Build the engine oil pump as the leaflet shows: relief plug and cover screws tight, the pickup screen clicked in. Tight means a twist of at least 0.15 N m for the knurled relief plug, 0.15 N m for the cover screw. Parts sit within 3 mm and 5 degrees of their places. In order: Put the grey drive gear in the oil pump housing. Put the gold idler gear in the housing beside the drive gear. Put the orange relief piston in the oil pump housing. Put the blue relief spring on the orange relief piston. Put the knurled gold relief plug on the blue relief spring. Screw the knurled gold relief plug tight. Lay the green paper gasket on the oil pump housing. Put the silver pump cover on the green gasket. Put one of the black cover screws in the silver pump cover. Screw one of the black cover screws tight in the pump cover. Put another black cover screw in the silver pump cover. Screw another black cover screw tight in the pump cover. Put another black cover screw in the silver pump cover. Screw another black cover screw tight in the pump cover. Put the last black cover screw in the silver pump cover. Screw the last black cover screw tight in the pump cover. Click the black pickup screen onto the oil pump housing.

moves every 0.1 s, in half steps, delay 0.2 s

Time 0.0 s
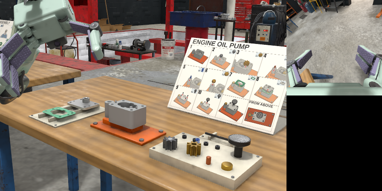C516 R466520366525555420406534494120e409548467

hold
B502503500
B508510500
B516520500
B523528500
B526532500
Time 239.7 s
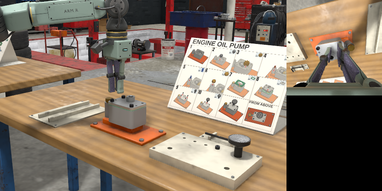C516 R484561506500600500435500576017e399511489

R602522432500458500500
R605522433500458500500
R603522434500458500500e599502476
R601522434500460500500e596500469
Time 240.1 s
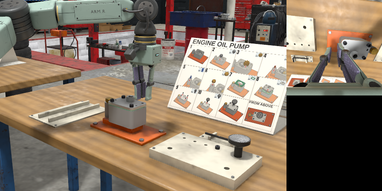C516 R506565492500600500415500553017e420512487

R601520434502460499500e596506463
R602522435502458499500e597514457
R602522435500458500500e599516448
R598522436500460500500e594518441
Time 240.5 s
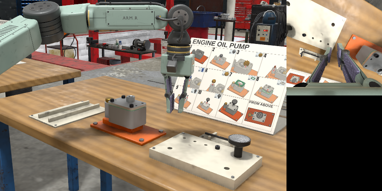C516 R528569478499600500403499525017e441513478

R590526440500464497500e587522442
R561534461500476497500
R535540479502486499500
R512530496502494499500
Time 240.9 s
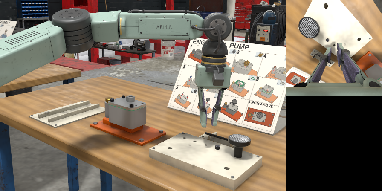C516 R548574465499600500400499498017e459517467

R503514500
hold
R500500500
hold
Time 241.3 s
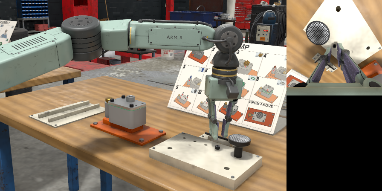C516 R551579463500600500400500494017e461520466

hold
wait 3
R500516500500500500504
R499534498
R499542498
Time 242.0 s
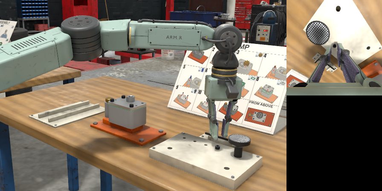C516 R551580463500600500400500494017e461520466

R500536500
R500524500
hold
hold
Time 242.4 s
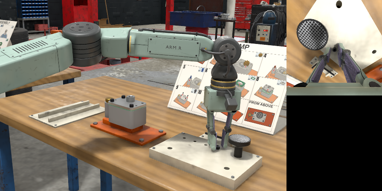C516 R551588463500600500400500494021e461524468

R500500500
hold
hold
R500500500500500500479
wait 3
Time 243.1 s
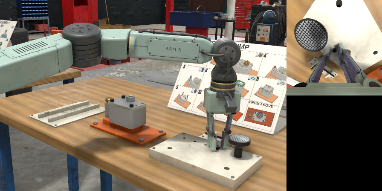C516 R551588463500600500400500494016e460524468

hold
hold
hold
hold
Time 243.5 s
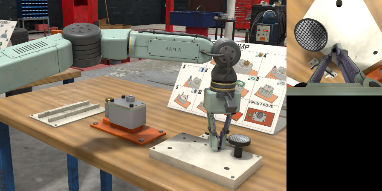C516 R551588463500600500400500494011e460524468

hold
hold
R500480500e502484496
R497460503500498500500e495472497
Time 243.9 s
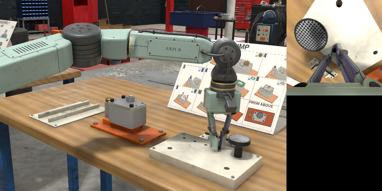C516 R551588463500600500400500494010e460524468

R478442518499486498500
R456442538498470501500
R436448560498456501500
R423462570498446501500e424464543
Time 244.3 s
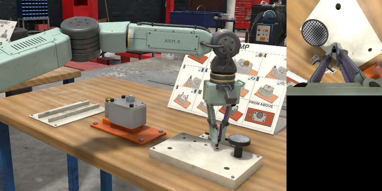C516 R548579465501600500401501487010e456518470

R416470574498442501500e418464541
R415470577500442503500e415470535
R417470575500444503500e424492536
R419470574500444500500e424496533
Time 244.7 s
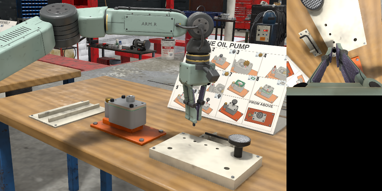C516 R531571480500600500414500450010e438510479

R415470577500442500500e421486526
R417470573498444501500e429476514
R422474569500446503500
R430482562500452503500
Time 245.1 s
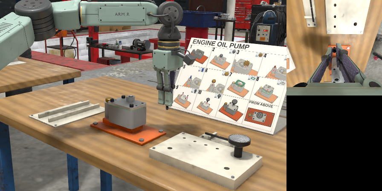C516 R513565496501600500442500419010e421507485

R450502546501466502500
R472520526500480500500
R491522508
hold
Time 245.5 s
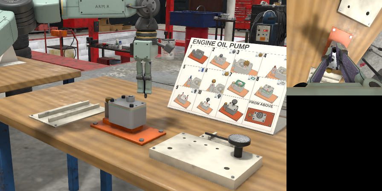C516 R500563508500600500469500405010e412507486

R500502500
hold
hold
R500502500
R502506499
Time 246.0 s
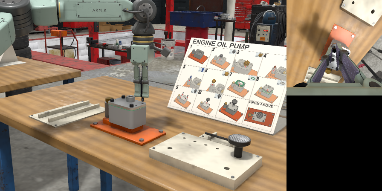C516 R500565508500600500471500404010e412507487

R502510499
R502510499
R500510500
R500510500
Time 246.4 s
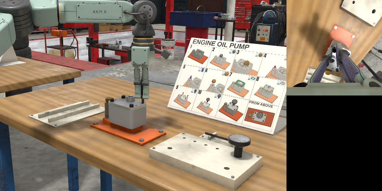C516 R500567508500600500471500404010e412508487

R500510500
R500510500
R500510500e502496499
R500510500
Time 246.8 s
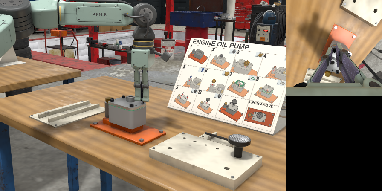C516 R500569508500600500471500404010e412509487

R500500500e498504501
hold
hold
hold
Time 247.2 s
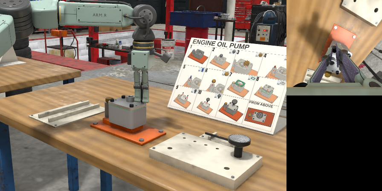C516 R500569508500600500471500404010e412509487

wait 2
R501500502500546500500
R501500502500594500500e501520507
R501500502502616499500
R501500502500618497500e501518507
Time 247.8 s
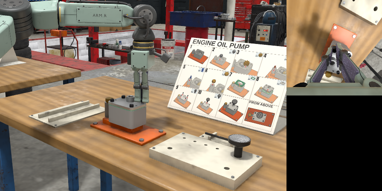C516 R500569508500600500451499413010e412511488

R501500502499618498500
R500500500500614497500e499516506
R500502500500614497500
R500502500500618497500e499516506
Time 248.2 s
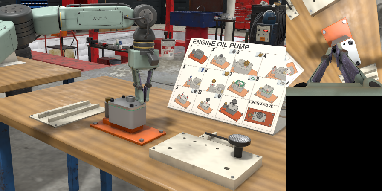C516 R500569508499600500402499480010e412515489

R500502500500616500500
R500502500500616500500e503514503
R500502500499616498500
R498502501499616498500e497512503
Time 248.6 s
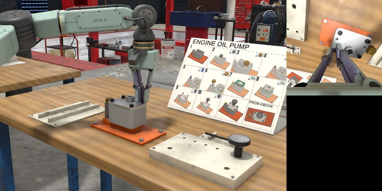C516 R500569508499600500421500561010e412519490

R498502501499616498500
R498502501500616497500e498514504
R498502501500614497500
R498502501499614498500e500512503
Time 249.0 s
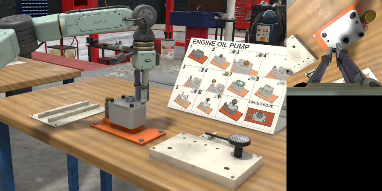C516 R500569508500600500495500600010e412522491

R498502501500616500500
R498502501500618500500e501510502
R500502503500614500500
R500502503500616500500e500506500
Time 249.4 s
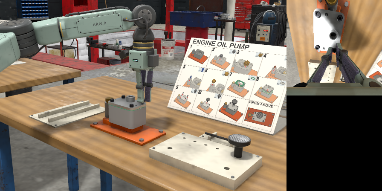C516 R500569508500600500571500571010e412524491

R500504503500616497500
R500504503500616497500e500510503
R500504503500618500500
R500504503500616500500e500506500
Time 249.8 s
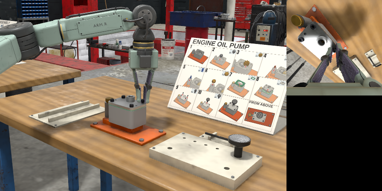C516 R500569508500600500600500493010e413526492

R500504503500616497500
R500504503500608497500e498504501
R501504502500570500500
hold
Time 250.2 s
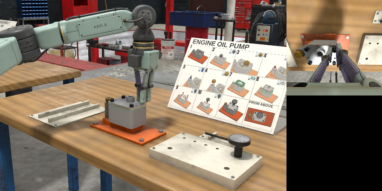C516 R500569508500600500561500421010e413528492

R501504502500504500500
hold
hold
R500500500500500500500
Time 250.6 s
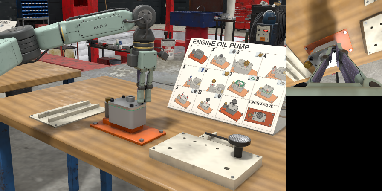C516 R500569508500600500543500410010e413528492

hold
hold
hold
R500502500500450500510
R500502500500402500506e497494500
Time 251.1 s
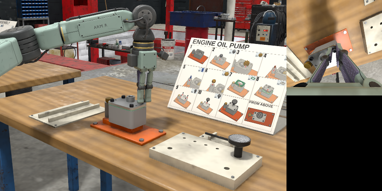C516 R500569508500600500542500409010e413528492

R500504500501384502500
R500504500501382502500e499490498
R502500499500380500500
R499498498500382500500e497490500
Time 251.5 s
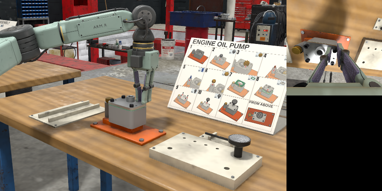C516 R500570508500600500594500465016e413527492

R499500498498382501500
R500500500498384501500e499488498
R502500499500382500500
R502498499501380502500e500486497
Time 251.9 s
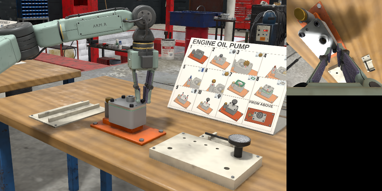C516 R500570508500600499587500549016e412525492

R502500499501382502500
R502500499500384500500e502490499
R502500499500382500500e500486497
R501500502498382501500
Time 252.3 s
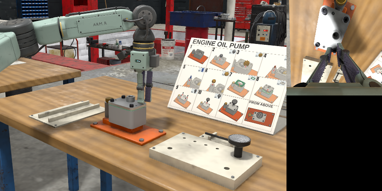C516 R500570508500600500519500598016e412523491

R503500500500380500500e502482496
R503500500500384500500
R500498500500382500500e500484497
R500498503498380501500
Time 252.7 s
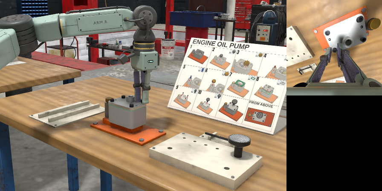C516 R500570508500600500438500578016e412519490

R500500503498382501500e502484496
R501500502500382500500
R500500500501380502500e499478493
R500500500500382500500
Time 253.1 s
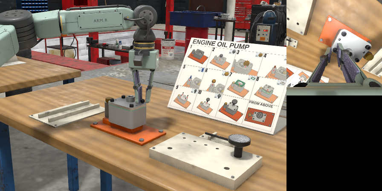C516 R500569508500600500400500503016e412516490

R500498500500384500500e501480494
R498498501500382500500
R498500501498382501500e501476492
R498502501498390501500
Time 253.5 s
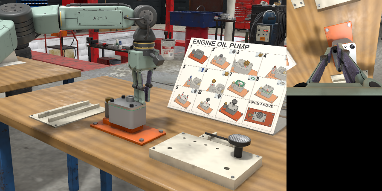C516 R500569508500600500433500425016e412512488

R500498500500430500500
R500498500500474500500
hold
hold
